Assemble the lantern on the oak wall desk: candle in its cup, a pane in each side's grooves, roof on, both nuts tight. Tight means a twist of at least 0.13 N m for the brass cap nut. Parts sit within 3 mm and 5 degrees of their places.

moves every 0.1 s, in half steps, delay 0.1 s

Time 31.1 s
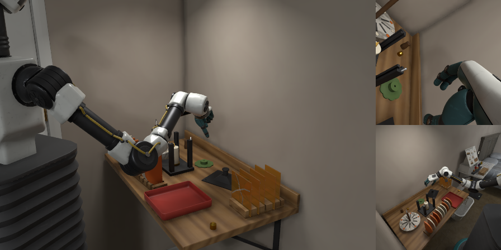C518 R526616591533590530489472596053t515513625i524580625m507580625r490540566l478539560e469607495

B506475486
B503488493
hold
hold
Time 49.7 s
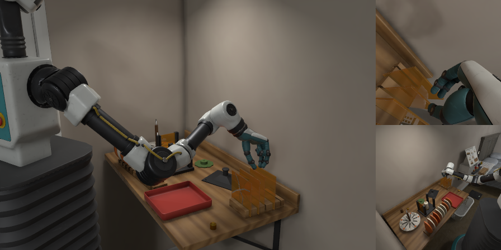C518 R562627529517593466589500546016t515532625i523562625m506562625r490540566l478539560e477605480

hold
R496510498
R496522498
R494528500
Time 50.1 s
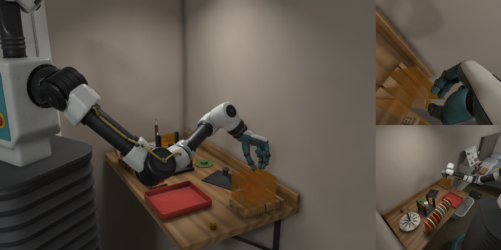C518 R562629529517593466589500545016t515532625i523562625m506562625r490540566l478539560e477605480

R494526500
R496522501
R497516500
R497508500
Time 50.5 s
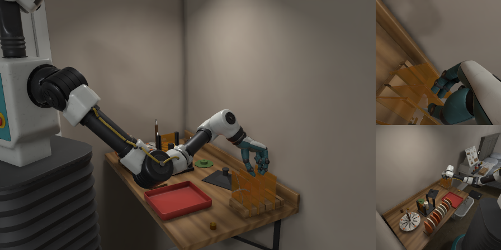C518 R561634529517593466589500545016t515532625i523562625m506562625r490540566l478539560e475607480

hold
hold
hold
Rt502513497i498493498m499493497
hold
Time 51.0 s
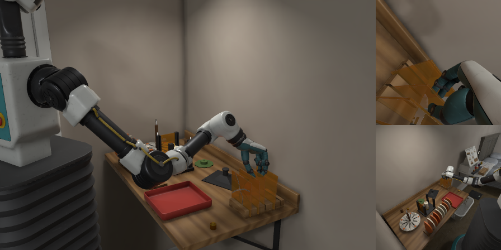C518 R561635529517593466589500546015t515532625i523562625m506562625r490540566l478539560e474608480

Rt502512497i498493498m499493497
Rt501511497i499493497m499493496
Rt501512496
Rt501514495m500493496
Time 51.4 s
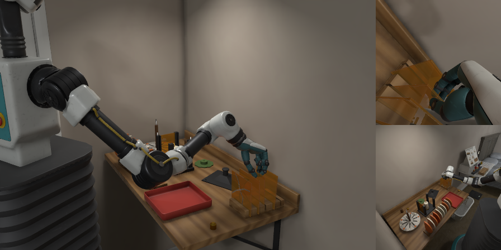C518 R561636529517593466589500546000t516541623i521556624m504556622r490540566l478539560e474608480

hold
hold
Rm500493496
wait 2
R497480500
R497462500
R497448500
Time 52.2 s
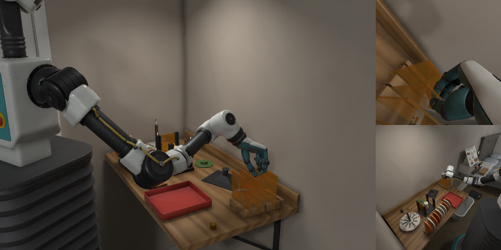C518 R561632529517593466589500546000t516542623i521556624m504556622r490540566l478539560e475607480

R497438500
R497422500
R497408500
R497396500
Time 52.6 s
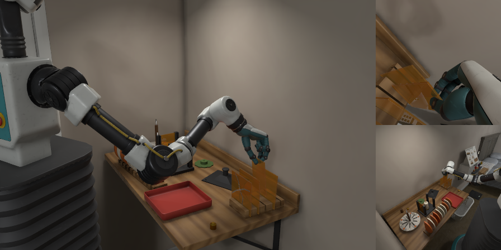C518 R561620529517593466589500546000t517542623i521557624m504555622r490540566l478539560e478603480

R497394500
R497406500
R497420500
R497444500
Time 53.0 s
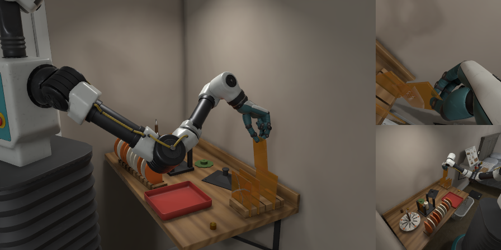C518 R561600529517593467589500546000t517542623i521557624m504555622r490540566l478539560e484596483

R497462500
R497480500
hold
hold
